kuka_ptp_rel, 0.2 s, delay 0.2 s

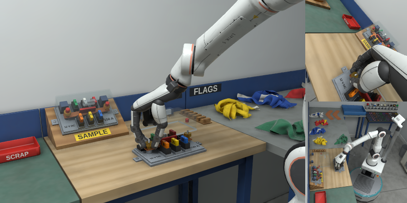R joints 51 -3 126 30 34 -68, 435 -327 52, 0 1 -100, 93 -36 0, 13, tips 21 50 176, 35 83 178, 9 86 178, -14 57 90, -30 56 81. Torso joints 402. Base. Camera 310 536 415, 12 -96 -26, -99 -12 -2

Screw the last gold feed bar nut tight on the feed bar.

PTP_REL {A1 -2.23, A2 -1.23, A3 1.24, A4 -8.76, A5 -4.25, A6 17.28}
GRIP(0.0)
SET_thumb({thumb_x 1.0, thumb_y 0.2, thumb_z 0.6})
SET_ring({ring_x 0.0, ring_y 0.6, ring_z -1.3})
SET_little({little_x -0.2, little_y 0.6, little_z -1.7})
